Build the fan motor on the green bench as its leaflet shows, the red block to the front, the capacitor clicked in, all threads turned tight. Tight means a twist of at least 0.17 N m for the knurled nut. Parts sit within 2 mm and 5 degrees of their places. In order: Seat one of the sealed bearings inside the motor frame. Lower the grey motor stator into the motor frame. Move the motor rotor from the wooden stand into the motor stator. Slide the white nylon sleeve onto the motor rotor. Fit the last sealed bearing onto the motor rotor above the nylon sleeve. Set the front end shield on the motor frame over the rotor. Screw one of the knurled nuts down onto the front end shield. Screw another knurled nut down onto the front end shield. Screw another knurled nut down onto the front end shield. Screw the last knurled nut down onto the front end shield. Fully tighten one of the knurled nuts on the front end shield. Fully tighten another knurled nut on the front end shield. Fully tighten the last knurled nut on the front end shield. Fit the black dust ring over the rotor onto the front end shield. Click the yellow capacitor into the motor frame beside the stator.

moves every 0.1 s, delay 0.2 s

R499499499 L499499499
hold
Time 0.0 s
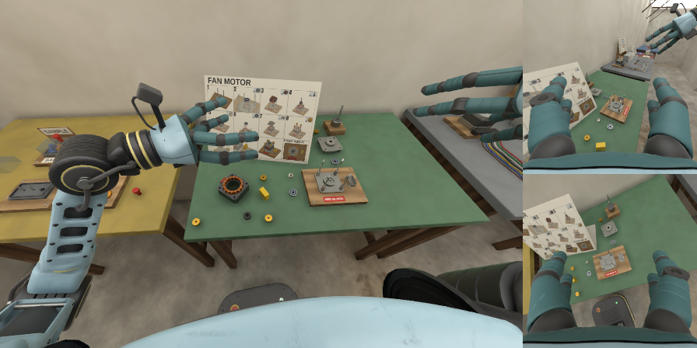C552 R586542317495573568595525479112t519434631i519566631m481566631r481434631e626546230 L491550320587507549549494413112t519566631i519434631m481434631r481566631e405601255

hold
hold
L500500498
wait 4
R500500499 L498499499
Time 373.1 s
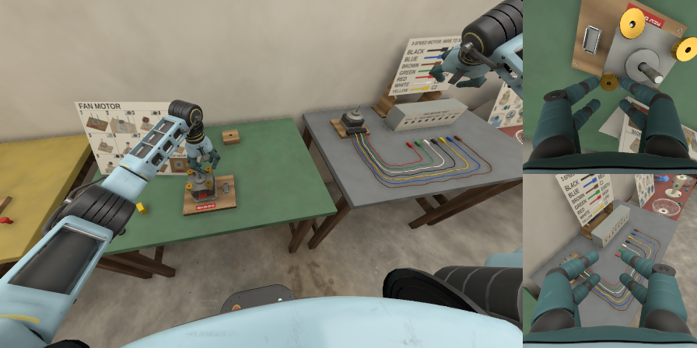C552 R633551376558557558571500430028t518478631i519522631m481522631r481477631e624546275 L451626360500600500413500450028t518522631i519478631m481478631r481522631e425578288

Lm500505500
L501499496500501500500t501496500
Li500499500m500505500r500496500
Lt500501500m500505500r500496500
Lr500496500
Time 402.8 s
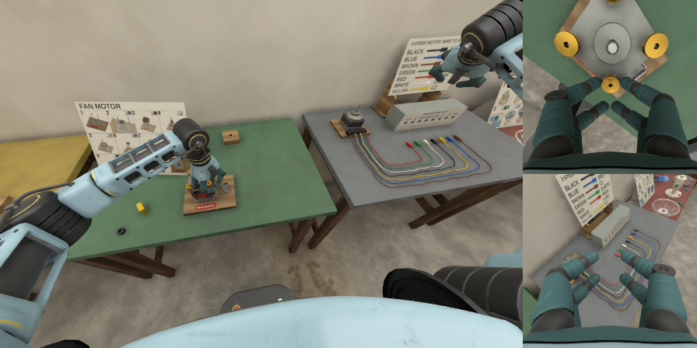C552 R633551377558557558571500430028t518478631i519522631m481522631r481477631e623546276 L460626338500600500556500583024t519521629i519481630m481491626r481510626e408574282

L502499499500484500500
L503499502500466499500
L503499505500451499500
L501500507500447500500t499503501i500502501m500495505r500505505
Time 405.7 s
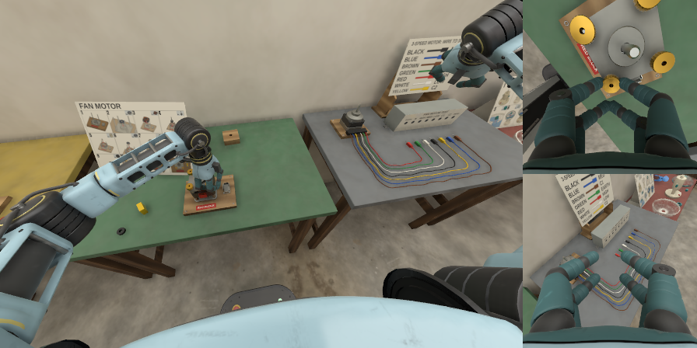C552 R633551377558557558571500430028t518478631i519522631m481522631r481477631e624546276 L461626338500600500526500596017t519518629i519485630m481495628r481504627e409575282

L501499496501512500500
L500499496500516500500
L500499496500517500500
L500499496500514500500
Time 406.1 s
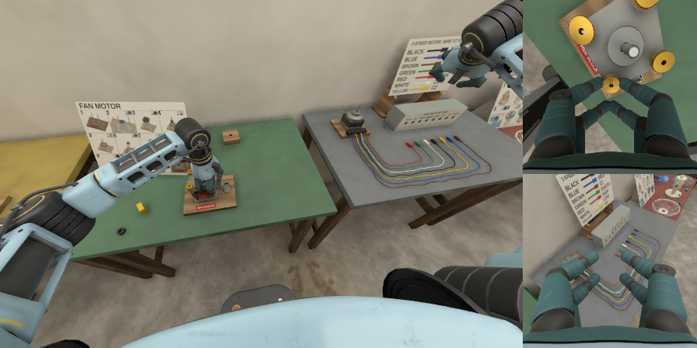C552 R633551377558557558571500430028t518478631i519522631m481522631r481477631e624546276 L461626338500600500530500595017t519518629i519485630m481495628r481504627e409575282

Li500543467
hold
hold
hold
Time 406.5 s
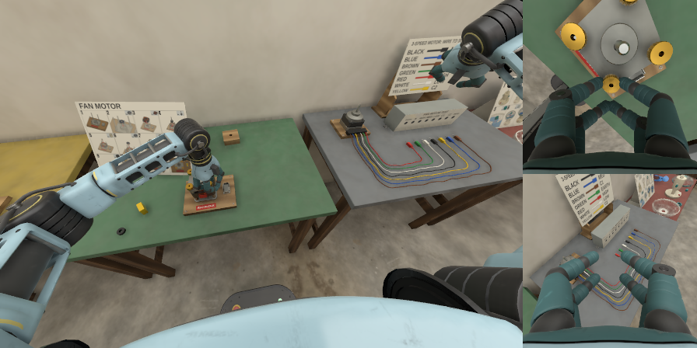C552 R633551377558557558571500430028t518478631i519522631m481522631r481477631e624546276 L461626338500600500544500590017t519518629i519485630m481495628r481504627e408575282

hold
Lt500485494i500525487m500520488r500481488
Lt501500500i500499500m500499500r500499500
Lt500502500i500498500m500498500r500502500
Lt500504500i500496500m500496500r500504500
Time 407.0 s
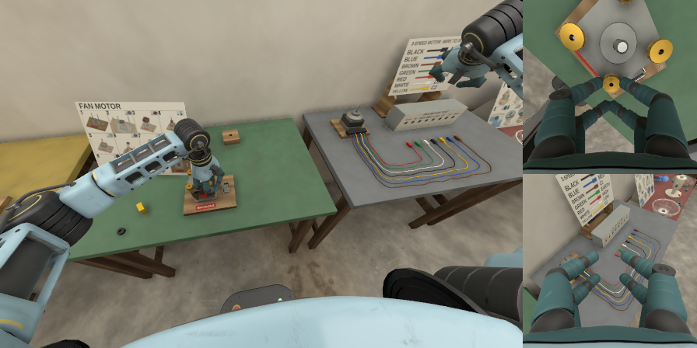C552 R633551377558557558571500430028t518478631i519522631m481522631r481477631e624546276 L461626338500600500545500589019t519519629i519484630m481494628r481505628e408574282

Lt499503500
hold
Lt499500500i500497500m500491501r500509501
Lt500498501m500489502r500511502
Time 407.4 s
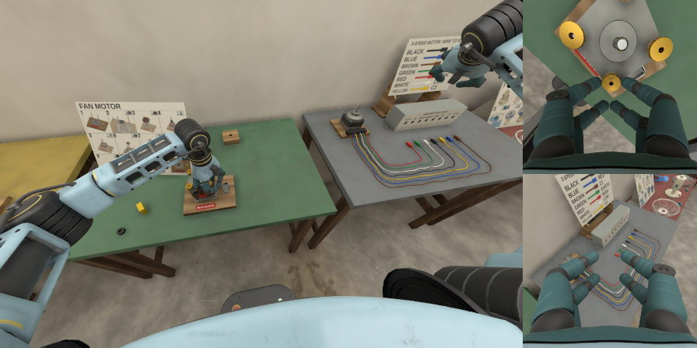C552 R633551377558557558571500430028t518478631i519522631m481522631r481477631e623546276 L461626338500600500546500589026t519523630i519481631m481491628r481508628e408574282

Lt500499501m500489502r500511502
Li500498500m500493502r500508502
Lr500505502
Lm500497501
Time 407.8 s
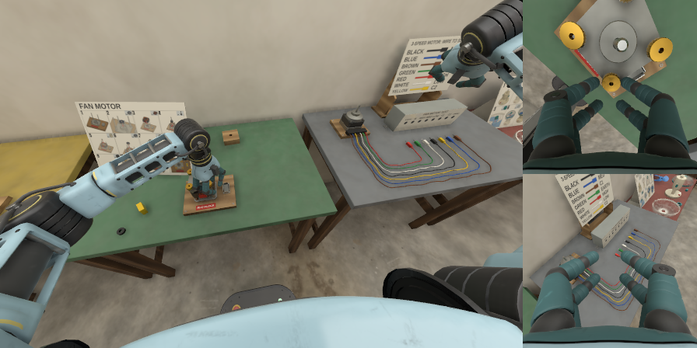C552 R633551377558557558571500430028t518478631i519522631m481522631r481477631e623546276 L461626338500600500546500589027t519522630i519478631m481481630r481518629e408575282

Lr500502501
Lt500501500
hold
hold
hold
L500499499
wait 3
L499496499
L499492499
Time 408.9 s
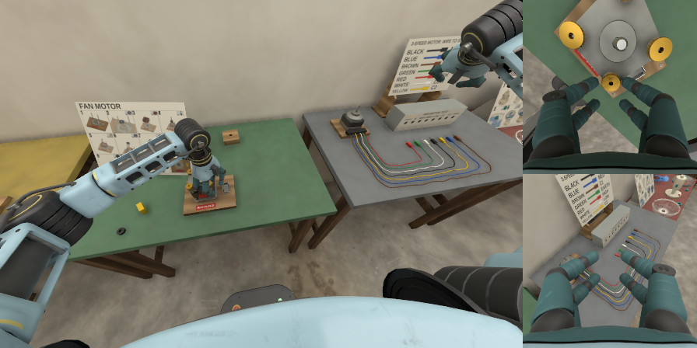C552 R633551377558557558571500430028t518478631i519522631m481522631r481477631e623546276 L461626338500600500546500589030t519523631i519477631m481478631r481522631e408574282

L498482498500502499500
L496473498500506499500t500501500i500498500m500498500r500502500
L490463496500513500500
L484459494500521500500r500502500
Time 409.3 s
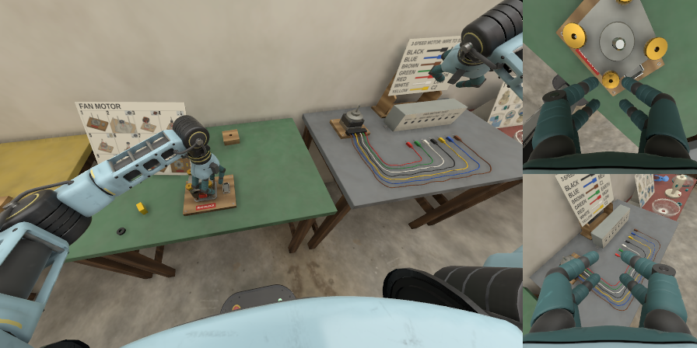C552 R633551377558557558571500430028t518478631i519522631m481522631r481477631e623546276 L460622338500600500547500588030t519523631i519477631m481477631r481522631e407573282

L473463491500529500500
L465473489500534500500
L460493488500537500500
L461511489500537500500
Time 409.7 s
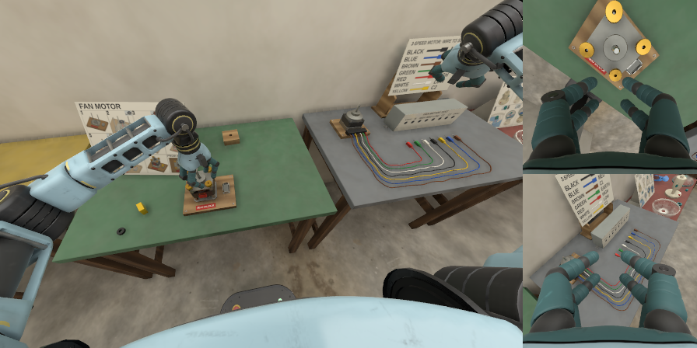C552 R633551377558557558571500430028t518478631i519522631m481522631r481477631e623546276 L455611336501600500565499576032t519524631i519475631m481476631r481524631e404569281

L468524491500532500500
L477529493500525500500
L487525495500517500500
L493517497
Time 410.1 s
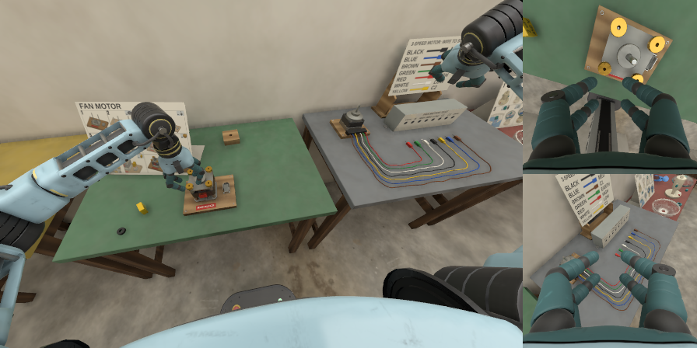C552 R633551377558557558571500430028t518478631i519522631m481522631r481477631e624546276 L444615333501600500590499544033t519524631i519475631m481476631r481524631e395568274

L497509498
hold
hold
hold
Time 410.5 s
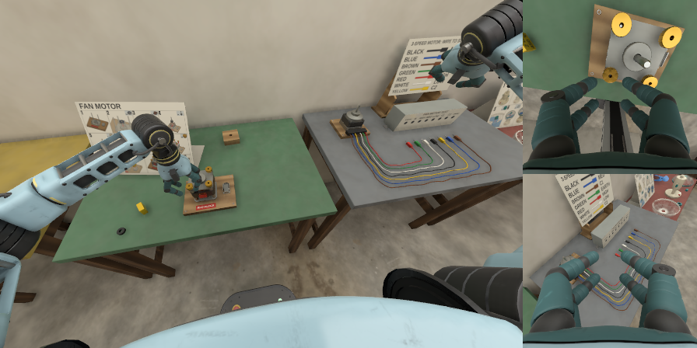C552 R633551377558557558571500430028t518478631i519522631m481522631r481477631e624546276 L442620333501600500593499536033t519524631i519475631m481476631r481524631e394569272

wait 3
L499501499500501501500
L499503499
L499507499
L499510499
L499512499
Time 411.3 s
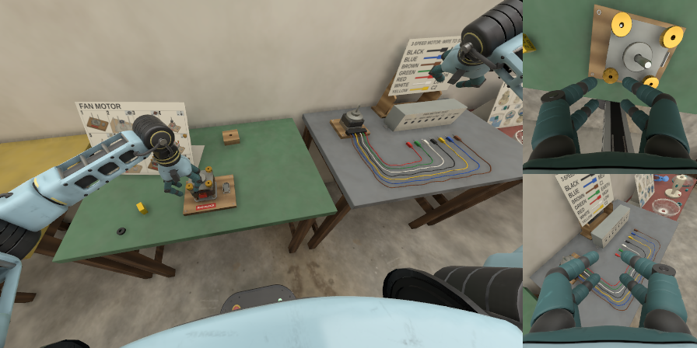C552 R633551377558557558571500430028t518478631i519522631m481522631r481477631e624546276 L442620333500600500593500536033t519524631i519475631m481476631r481524631e395569272

L499513499
L499512499
L499509499
L499505499
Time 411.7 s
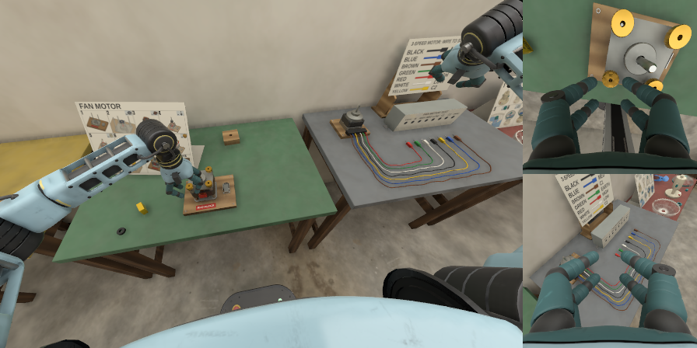C552 R633551377558557558571500430028t518478631i519522631m481522631r481477631e624546276 L442624333500600500594500535033t519524631i519475631m481476631r481524631e395570272

hold
hold
hold
hold
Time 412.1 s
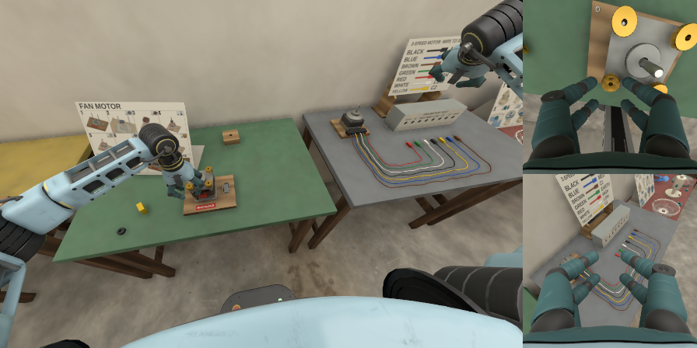C552 R633551377558557558571500430028t518478631i519522631m481522631r481477631e624546276 L442626333500600500593500536033t519524631i519475631m481476631r481524631e395571272

L499500499500501500500t500498500i500503500m500504499r500496499
Lt500492498i500513497m500514496r500486496
Lt500490500i500510500m500510500r500490500
Lt500493498i500511497m500511497r500488497
Lt500483493i500525488m500523489r500477488
Lt500473484i500539473m500535475r500465474
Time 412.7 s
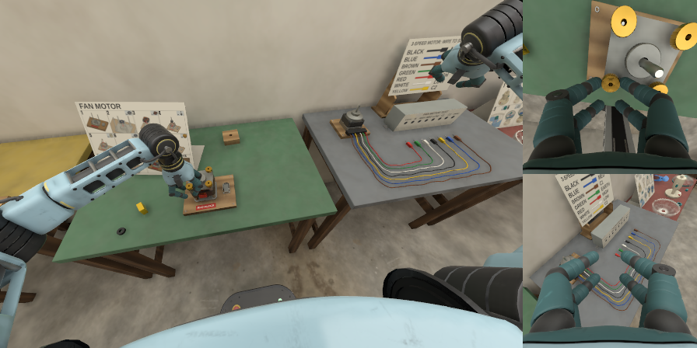C552 R633551377558557558571500430028t518478631i519522631m481522631r481477631e624546276 L442626333500600500594500535021t519519631i519482631m481486630r481514630e395571272

Lt500472484i500540472m500532476r500469476
L499499498500501500500t500470484i500542471m500529478r500471479
L498499497500505500500
L497499497500510500500
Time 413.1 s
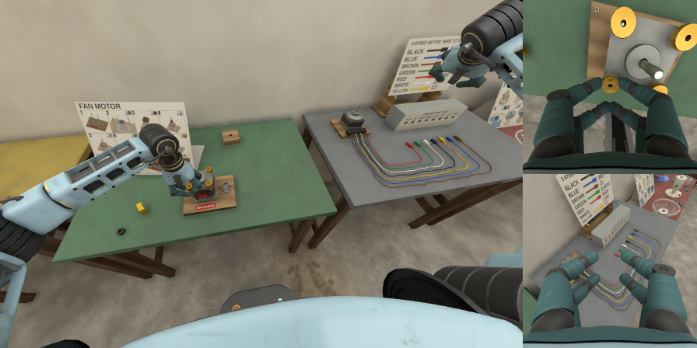C552 R633551377558557558571500430028t518478631i519522631m481522631r481477631e624546276 L442626333500600500594500535018t519517629i519484629m481495625r481504625e395571272

L496499497500516500500
L496499497501520500500
L495499498501523500500
L495499498500524500500
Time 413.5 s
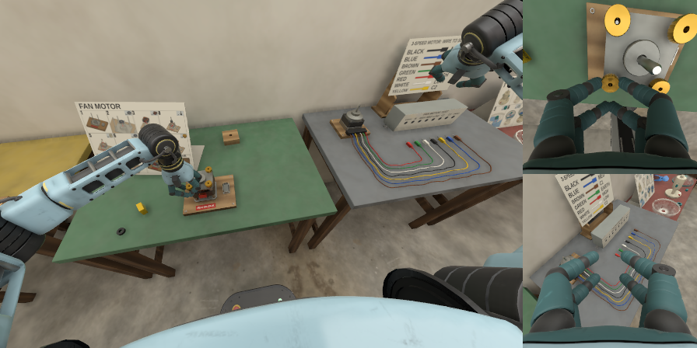C552 R633551377558557558571500430028t518478631i519522631m481522631r481477631e623546276 L441626332500600500597500524018t519517629i519484629m481495626r481504626e395571272

L494499499500525500500
L495499499500524500500
L495499499500520500500
L496499499500516500500
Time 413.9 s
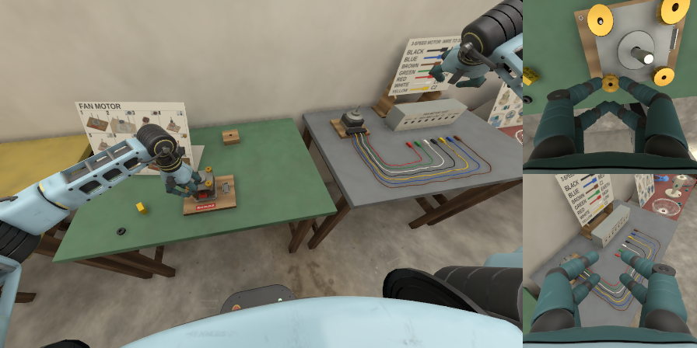C552 R633551377558557558571500430028t518478631i519522631m481522631r481477631e623546276 L440626332499600500600501499017t520517629i519484629m481495626r481504626e394570271

L497499499500512500500
L497499499501510500500
L499500499500498500500
hold
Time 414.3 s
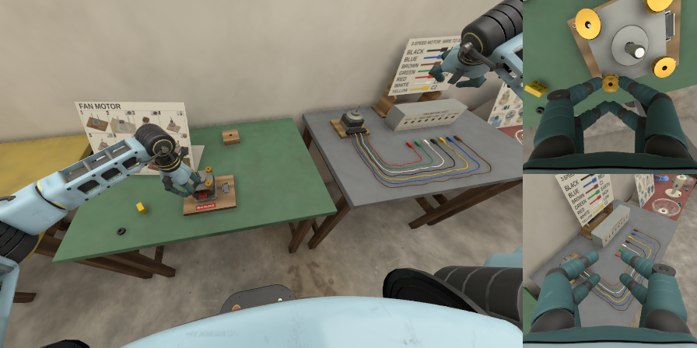C552 R633551377558557558571500430028t518478631i519522631m481522631r481477631e623546276 L439626333499600500599501483017t520517629i519484630m481495626r481504626e394570271

hold
hold
Lt498470484i501541470r500472478
L499499499500502500500i501541470
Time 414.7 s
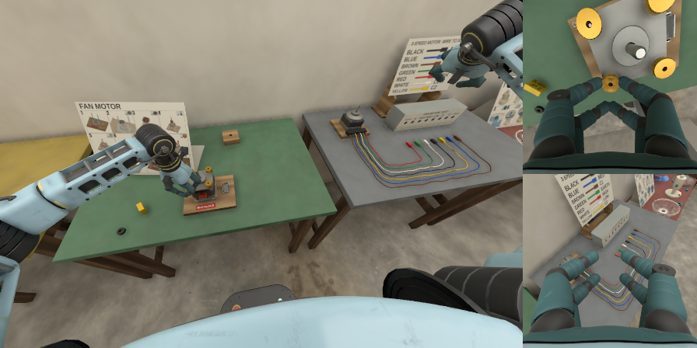C552 R633551377558557558571500430028t518478631i519522631m481522631r481477631e623546276 L439626333499600499599501486017t520517629i519484630m481495626r481504626e394570271

L498499499500508500500i501541470
L497499499500513500500i501541470
L496499499500517500500i501541470
L496500499500517499500i501541470
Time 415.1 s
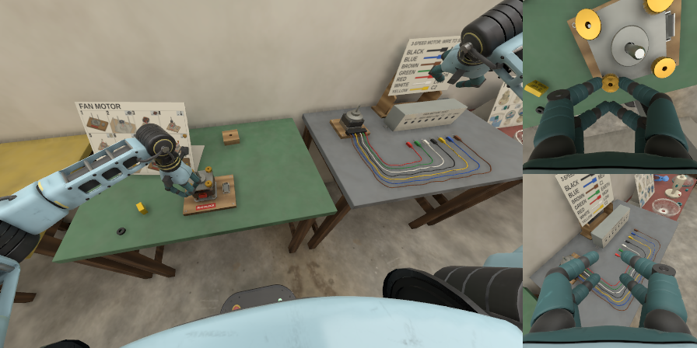C552 R633551377558557558571500430028t518478631i519522631m481522631r481477631e623546276 L439626333499600499599501483017t519517629i519484630m481495626r481504626e394570271

L497500499500513499500i501541470
Li502541470
Li502541470
Li502541470
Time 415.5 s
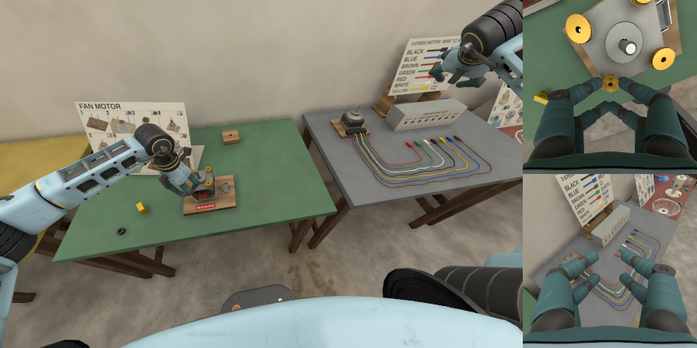C552 R633551377558557558571500430028t518478631i519522631m481522631r481477631e623546276 L439626333500600499595500468018t519517629i519484630m481495626r481504626e393569271

L499500499501502500500i502541470
Li502542470
Li502542470
Li502542470
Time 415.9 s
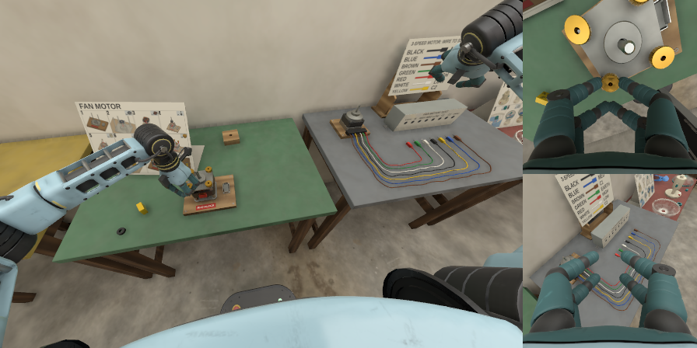C552 R633551377558557558571500430028t518478631i519522631m481522631r481477631e623546276 L439626333500600500594500467018t519517629i519484630m481495626r481504626e393569271

Lt499480491i501530483m500521487r500480487
Lt500495498i500508497m500505497r500495497
Lt500502500i500498500m500499500r500502500
L499499499t500503500i500497500m500497500r500503500
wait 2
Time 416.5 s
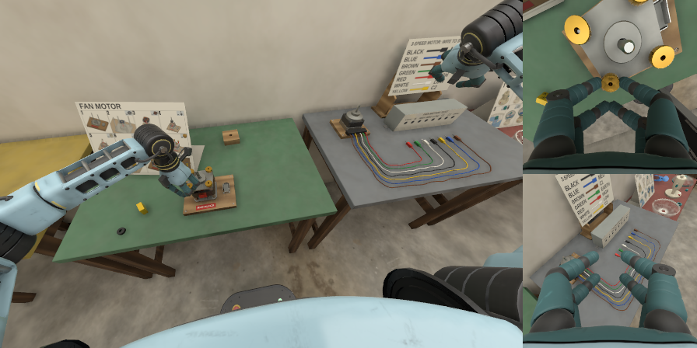C552 R633551377558557558571500430028t518478631i519522631m481522631r481477631e624546276 L439626333500600500594500466021t520519629i519482630m481493626r481506626e393569271

hold
hold
L499496499i500501500
L499491499500499500500
L499484499500496500500
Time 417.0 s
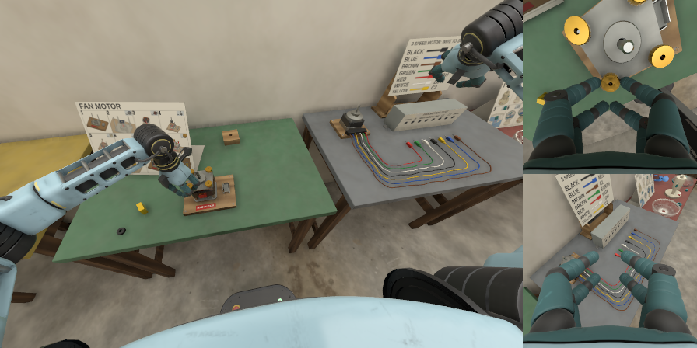C552 R633551377558557558571500430028t518478631i519522631m481522631r481477631e624546276 L439626333500600500594500466025t519521629i519480630m481491626r481507626e393569271

L499478499500492500500t500502500i500498500m500498500r500502500
L499477500500484500500t500501501i500497501m500492503r500510503
L499478501500475500500t499502501i500496501m500489504r500513504
L499481502500467500500i500496501m500488504r500513504
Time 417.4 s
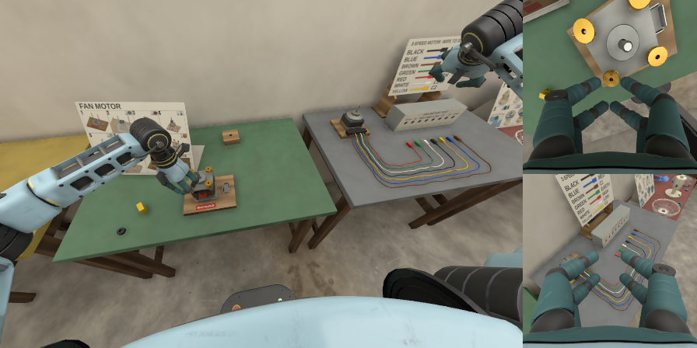C552 R633551377558557558571500430028t518478631i519522631m481522631r481477631e624546276 L439621333500600500595500470025t519522629i519480630m481490626r481508626e393568271

L499484502500461500500t499502501m500491503r500509503
L498487503500458500500r500506502
L498488504500457500500m500496501
L498488505500456500500
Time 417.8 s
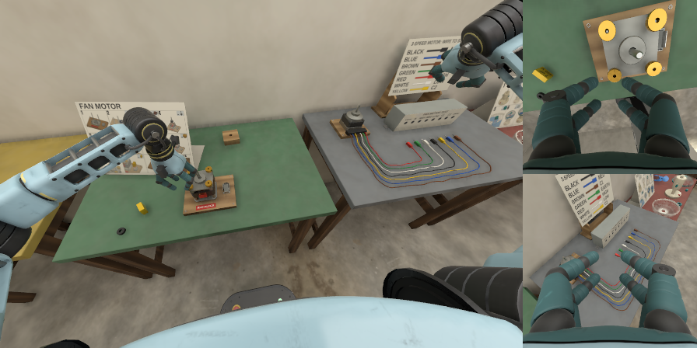C552 R633551377558557558571500430028t518478631i519522631m481522631r481477631e624546276 L439616334500600500600500505031t519524631i519477631m481479630r481521630e393566272

L498488505500456500500
L498489505500456500500r500501500
L498489506500456500500
L498490506500456501500
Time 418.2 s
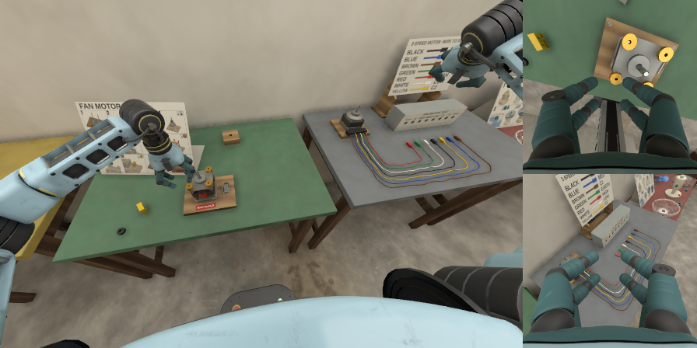C552 R633551377558557558571500430028t518478631i519522631m481522631r481477631e624546276 L438612336500600500587500550032t518524631i519476631m481476631r481523631e394566273

L498490507501456501500
L498491508501456500500
L497492508501457500500
L497493509500457500500
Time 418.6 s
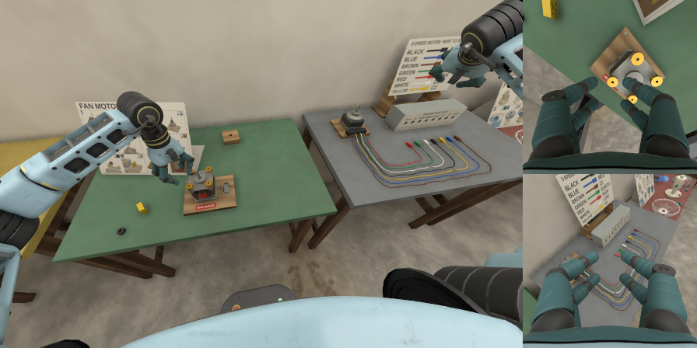C552 R633551377558557558571500430028t518478631i519522631m481522631r481477631e624546276 L438609338499600500554501584032t518524631i519476631m481476631r481524631e396565275

L497494510500456500500
L497495510500456500500
L497496510500456500500
L496497510500456500500
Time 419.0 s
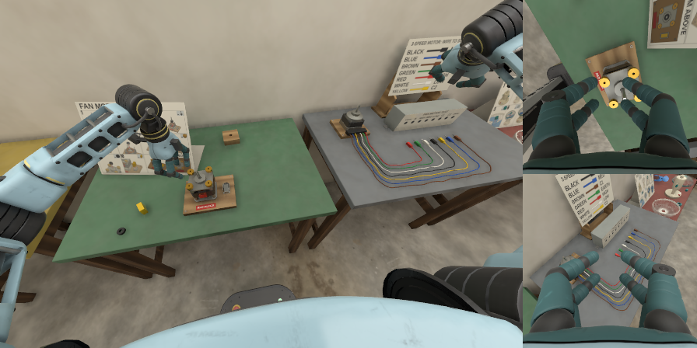C552 R633551377558557558571500430028t518478631i519522631m481522631r481477631e624546276 L437607341500600500510500599032t518524631i519476631m481476631r481524631e397565277

L497498511501456500500
L496500511501456500500
L497501511501456500500
L497503510500457500500
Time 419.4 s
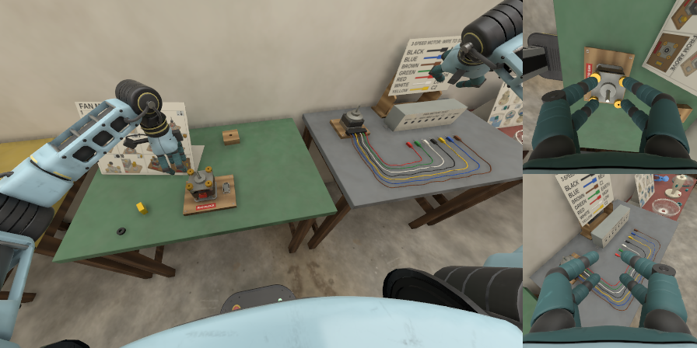C552 R633551377558557558571500430028t518478631i519522631m481522631r481477631e624546276 L436606345500600500458500591032t518524631i519476631m481476631r481524631e400565279

L497504510500457500500
L497505510500456500500
L497505509500456501500
L497506508500456501500
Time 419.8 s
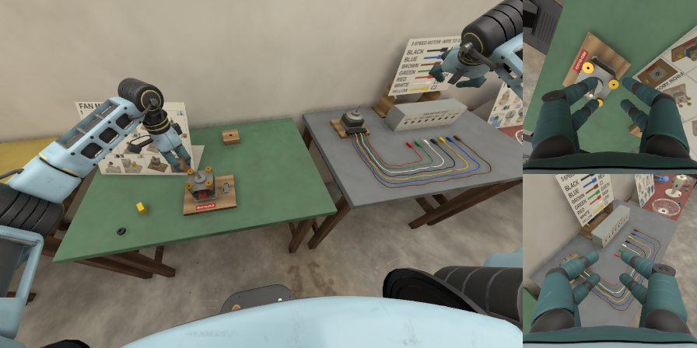C552 R633551377558557558571500430028t518478631i519522631m481522631r481477631e624546276 L435607349500600499425500566032t518524631i519476631m481476631r481524631e402566281

L497507508501456501500
L497509507501456500500
L497509507501456500500
L497510506501456500500
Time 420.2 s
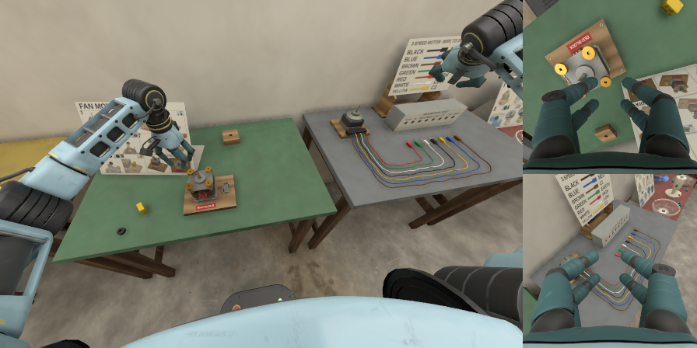C552 R633551377558557558571500430028t518478631i519522631m481522631r481477631e624546276 L435609352499600499402500518032t518524631i519476631m481476631r481524631e405567282

L498510505500456500500
L498511505500457500500
L498511504500457500500
L498511503501457500500
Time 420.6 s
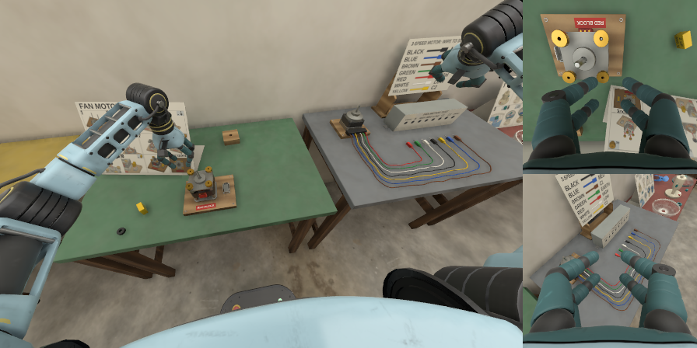C552 R633551377558557558571500430028t518478631i519522631m481522631r481477631e624546276 L434612354500600499403500477032t518524631i519476631m481476631r481524631e407569283

L498511503501458500500
L499512502501463500500
L499513501500470500500
L499511500500480500500
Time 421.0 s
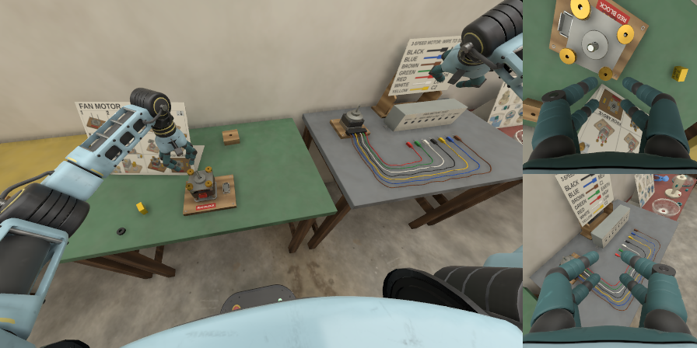C552 R633551377558557558571500430028t518478631i519522631m481522631r481477631e624546276 L434616356500600500426500433032t518524631i519476631m481476631r481524631e409571284

L499509499
L499505499501495500500
hold
hold
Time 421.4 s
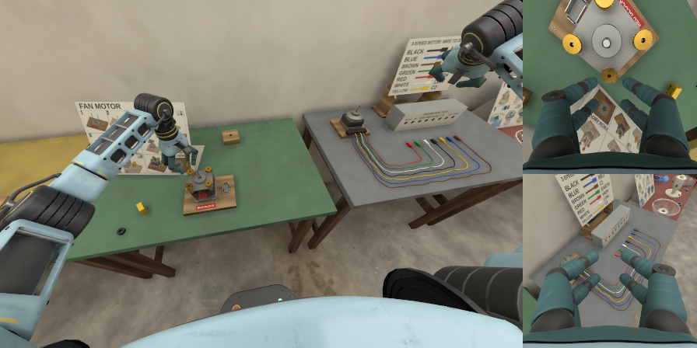C552 R633551377558557558571500430028t518478631i519522631m481522631r481477631e624546276 L434619356500600499439499421032t518524631i519476631m481476631r481524631e410572284

L499500499500500500500
hold
hold
hold
L499500498
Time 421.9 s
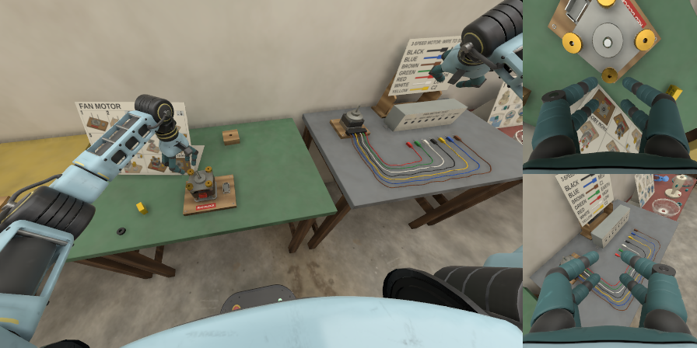C552 R633551377558557558571500430028t518478631i519522631m481522631r481477631e624546276 L434620356500600500440500420032t518524631i519476631m481476631r481524631e410573284

L499502498
L499506498
L500509498
L500512498
L500513498
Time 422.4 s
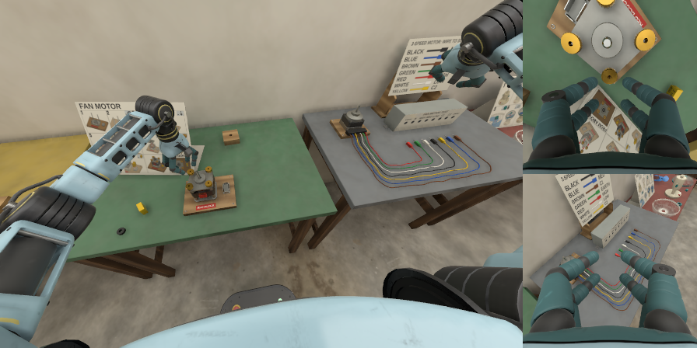C552 R633551377558557558571500430028t518478631i519522631m481522631r481477631e624546276 L434621356500600500439500420032t518524631i519476631m481476631r481524631e410573283

L499512498
L499509498
hold
L499502499
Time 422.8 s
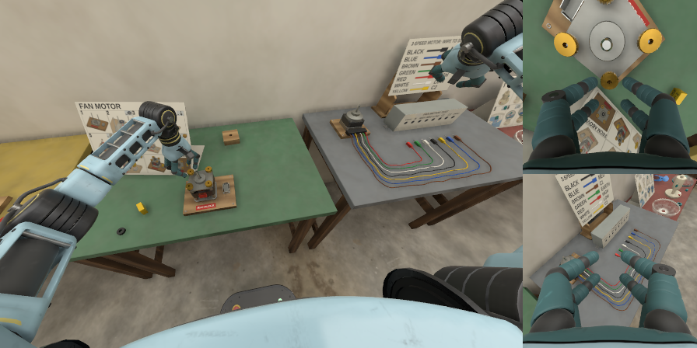C552 R633551377558557558571500430028t518478631i519522631m481522631r481477631e624546276 L434625356500600500439499420032t518524631i519476631m481476631r481524631e410575283

hold
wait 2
L500500499t500498499i500503499m500504499r500496499
Lt500492498i500512497m500513497r500487497
Lt500490500i500510500m500510500r500490500
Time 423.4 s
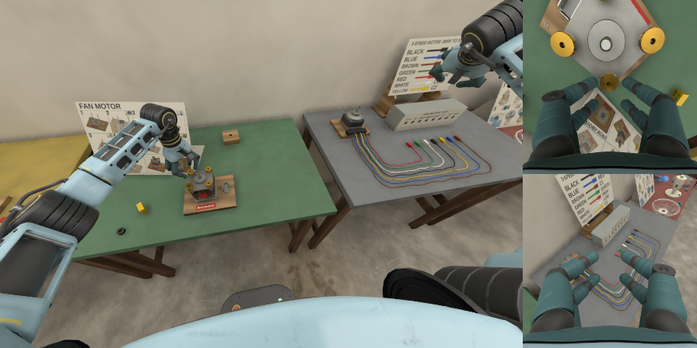C552 R633551377558557558571500430028t518478631i519522631m481522631r481477631e624546276 L434626356500600500439500420032t518524631i519476631m481476631r481524631e410575283

Lt500493498i500511497m500511497r500489497
Lt500484493i500526488m500523488r500477488
L500500499501501500500t500474485i500540473m500535475r500465475
Lt500473485i500541471m500531476r500469476
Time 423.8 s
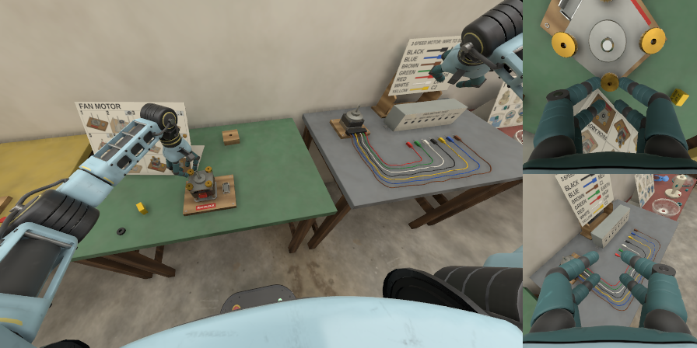C552 R633551377558557558571500430028t518478631i519522631m481522631r481477631e624546276 L434626356500600500439500420020t518518630i519482631m481487629r481513629e410575283

Lt500471484i500543469m500529478r500471478
L500499499500505500500i500543470m500529479r500471479
L501499500500510500500
L501499500500516500500
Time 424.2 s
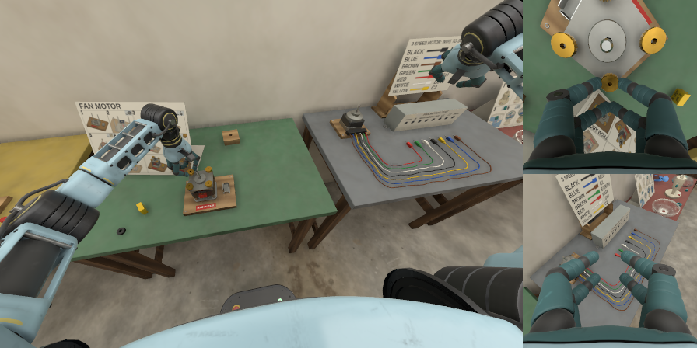C552 R633551377558557558571500430028t518478631i519522631m481522631r481477631e624546276 L434626356500600500439500421018t518517629i519483630m481495625r481505625e410575283

L502499501500520500500
L502499501500523500500
L503499501500524500500
L503499501500524500500
